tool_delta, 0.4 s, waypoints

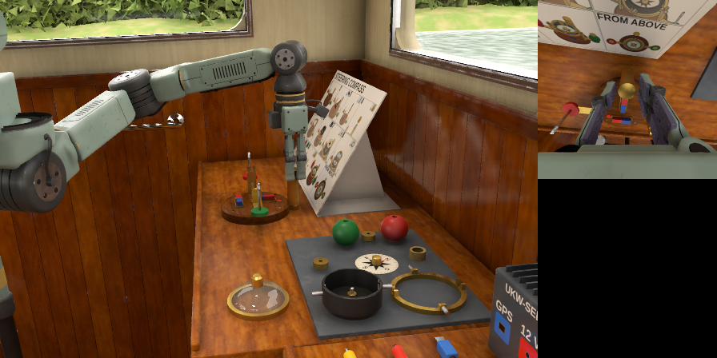R 39 351 1118, 0 100 0, 24 0 -97, 36. Base. Camera 1266, -1 32 95, 100 4 0

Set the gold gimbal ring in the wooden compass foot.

R500501488500500500540 B500500500
